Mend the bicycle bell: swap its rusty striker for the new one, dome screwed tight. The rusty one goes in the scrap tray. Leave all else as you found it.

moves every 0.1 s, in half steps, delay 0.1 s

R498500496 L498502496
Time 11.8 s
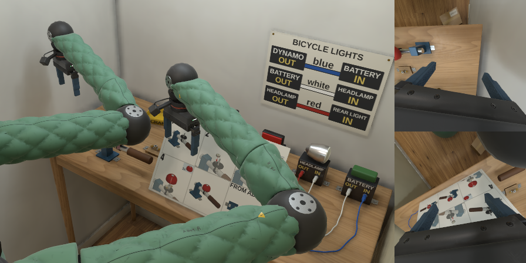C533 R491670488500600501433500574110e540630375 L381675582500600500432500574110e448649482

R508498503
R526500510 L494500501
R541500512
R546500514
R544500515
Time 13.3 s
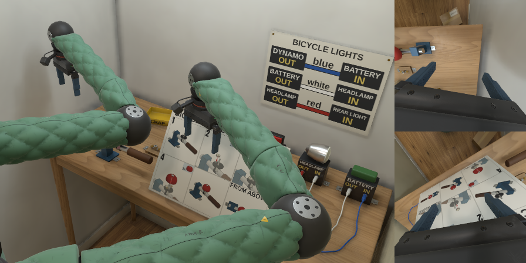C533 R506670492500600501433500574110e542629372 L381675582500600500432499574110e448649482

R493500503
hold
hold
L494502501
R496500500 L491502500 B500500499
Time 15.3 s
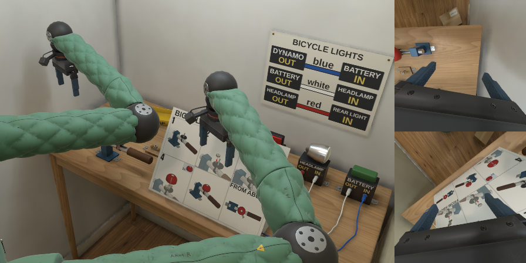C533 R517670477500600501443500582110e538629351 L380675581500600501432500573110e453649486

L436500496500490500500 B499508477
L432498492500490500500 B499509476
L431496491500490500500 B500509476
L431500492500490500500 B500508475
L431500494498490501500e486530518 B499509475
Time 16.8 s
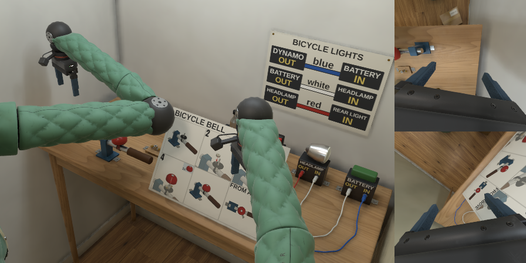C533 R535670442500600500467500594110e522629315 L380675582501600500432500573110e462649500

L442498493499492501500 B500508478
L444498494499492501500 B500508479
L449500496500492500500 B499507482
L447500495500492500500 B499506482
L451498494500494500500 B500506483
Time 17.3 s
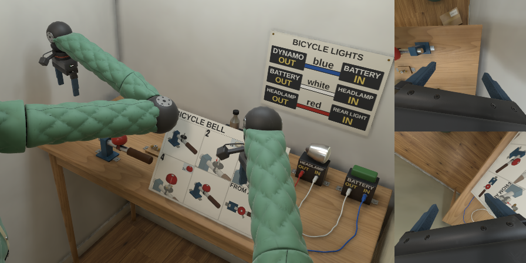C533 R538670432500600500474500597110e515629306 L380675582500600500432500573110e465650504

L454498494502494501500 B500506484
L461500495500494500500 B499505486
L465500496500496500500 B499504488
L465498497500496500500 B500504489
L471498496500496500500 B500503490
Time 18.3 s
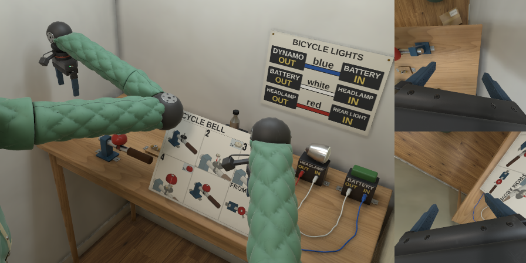C533 R540670420500600500481500598110e507629296 L380675582500600500432500573110e469650508

hold
L497500498
hold
hold
hold
R496502495 L498500496e529502447
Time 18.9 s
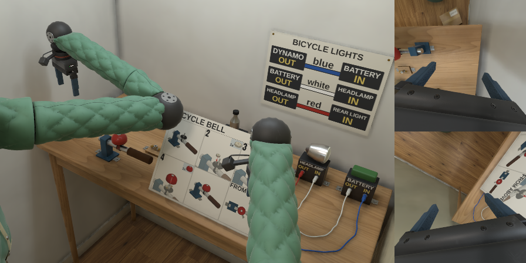C533 R540670420500600500481500598110e507629296 L380675582500600500432500573110e469650509

Le531470446
L498498496e534442446
Le535432444
Le533438445
Le524436446
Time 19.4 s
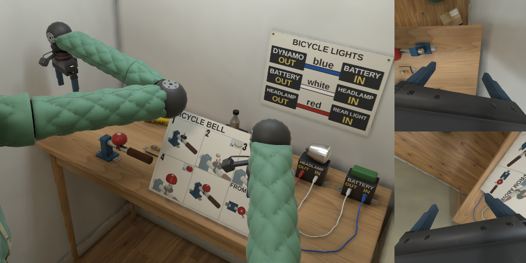C533 R540670420500600500481500598110e507629295 L380675582500600500432500573110e471636507

Le523438448
Le519432450
Le520446449
Le516436451
Le511440455
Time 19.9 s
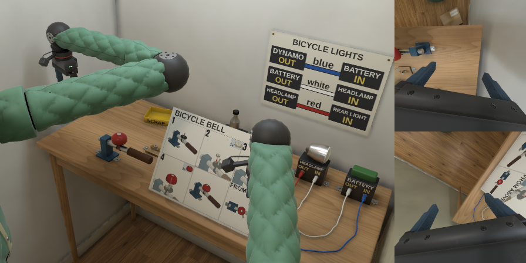C533 R540670420500600500481500598110e507629296 L380675582500600500432500573110e471612505

Le509440455
Le509446455
Le505446457
Le504448459
Le502452461
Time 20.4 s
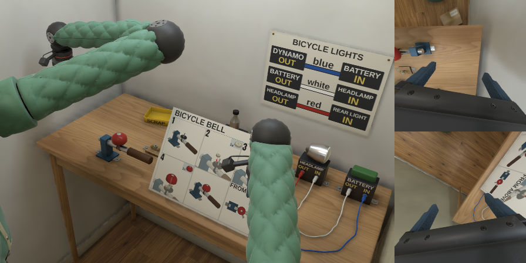C533 R540670420500600500481500598110e507629296 L380675582500600500432500573110e466590504

Le499452463
Le495450465
Le495456468
Le494458469
Le491460470
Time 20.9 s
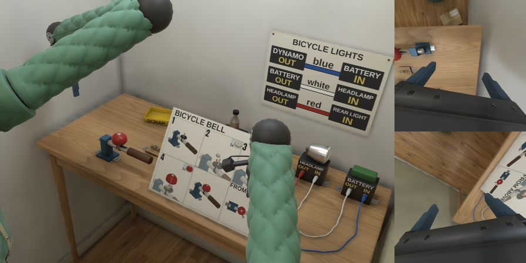C533 R540670420500600500481500598110e507629296 L380675582500600500432500573110e457569503

Le490462472
Le491466474
Le494472477
hold
hold
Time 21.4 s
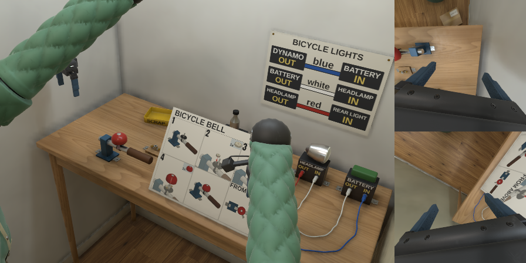C533 R540670420500600500481500598110e507629296 L380675582500600500432500573110e444551503

hold
L516504487500544500470e526504465
L530508474500586500500e511480455
L533506469501598498500e506474451
L529506471501590498500e510484456
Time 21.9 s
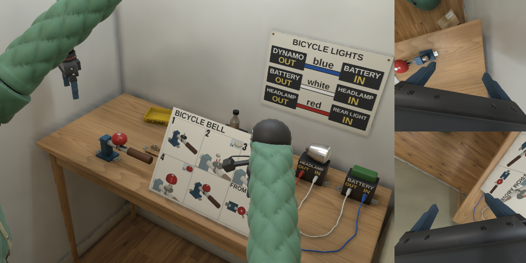C533 R541670420500600500481500598110e507629296 L384676579500600500457500590107e440544501

L536508471502602501500e505480460
L540510469502610501500e497476464
L543510469500616500500e489474471
L541510468500618500500e486478478
L542508466500618500500e484480484
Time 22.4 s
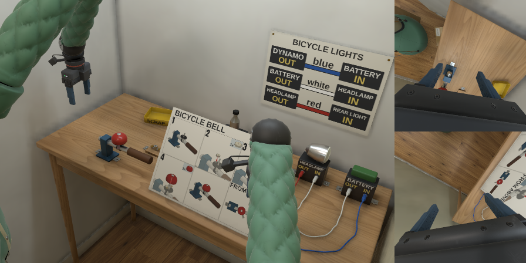C533 R540670420500600500481500598110e507630296 L395679571500600500548500588080e426529496

L542510463500620500500
L540510466500616500500
L541510468501614498500
L544510467501618498500
L541508468500614500500
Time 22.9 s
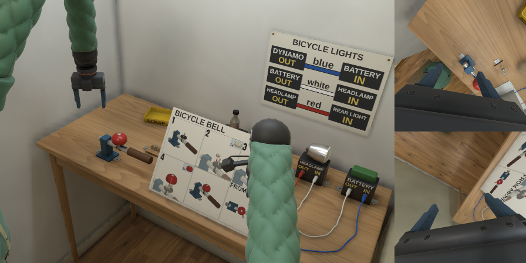C533 R540670420500600500481500598110e507630296 L407683562500600500600500497080e406517497

L538508468500610500500
L535508470500600500500
L530508474501586498500
L528508476500580500500
L528506476500582500500
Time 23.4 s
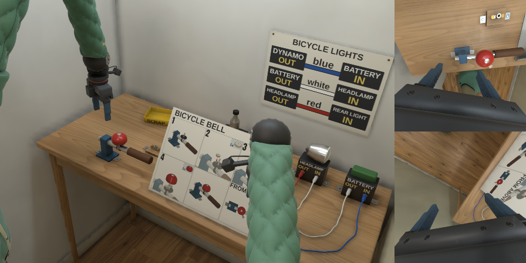C533 R540670420500600500481500598110e507630296 L418685554500600500555500417080e394514501

L530508474500592500500
L533508472500598500500
L535508473500596500500
L527506477500576500500
L518504483498556499500
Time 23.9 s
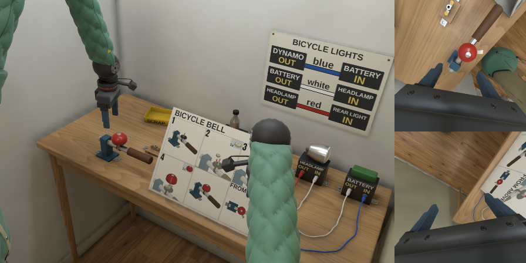C533 R540670420500600500481500598110e507630296 L427688547499600500476500403080e389515505

L516504487498552499500
L517504485501556498500
L509502490501538498500
L502500494500514500500
hold
